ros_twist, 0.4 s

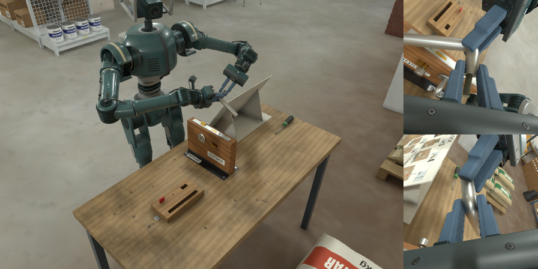R 471 36 362, 10 93 -35, 55 24 80, 19. L 459 78 370, 0 -82 -58, -86 -29 41, 18. Base. Camera 1346 -920 1131, -57 55 -60, 70 72 0

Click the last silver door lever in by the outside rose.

right_twist: {linear: {x: 0.000, y: 0.000, z: 0.000}, angular: {x: 0.00, y: 0.00, z: 0.00}}
right_gripper: {position: 0.000}
left_twist: {linear: {x: 0.000, y: 0.000, z: -0.002}, angular: {x: -0.01, y: 0.02, z: 0.00}}
left_gripper: {position: 0.034}
cmd_vel: {linear: {x: 0.000, y: 0.000}, angular: {z: 0.000}}
